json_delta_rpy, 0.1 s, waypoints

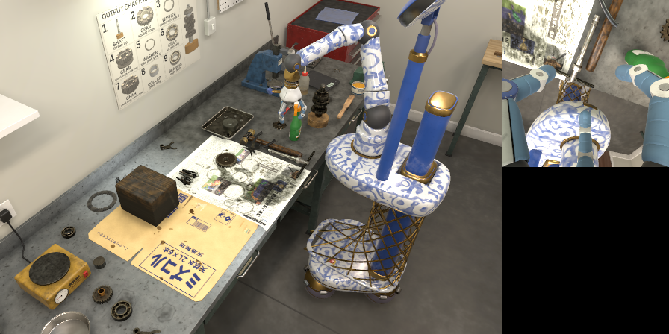R 398 145 243, 0 0 -100, -6 -100 0, 81, tips 0 -48 146, 42 25 146, -42 24 147. Base. Camera -316 1469 1248, 43 -62 -66, -82 -57 1

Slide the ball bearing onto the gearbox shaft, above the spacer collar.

{"arm": {"position": {"x": -9.6, "y": 79.8, "z": -23.6}, "rotation": {"roll": 0.8, "pitch": -0.1, "yaw": 12.2}, "grip": 0.58, "thumb": {"thumb_x": 0.0, "thumb_y": -0.2, "thumb_z": 0.0}, "index": {"index_x": 0.3, "index_y": 0.3, "index_z": 0.0}, "middle": {"middle_x": -0.4, "middle_y": -0.2, "middle_z": -0.2}}, "base": {"forward": 0.1, "left": 0.4, "turn_left": 0.0}}
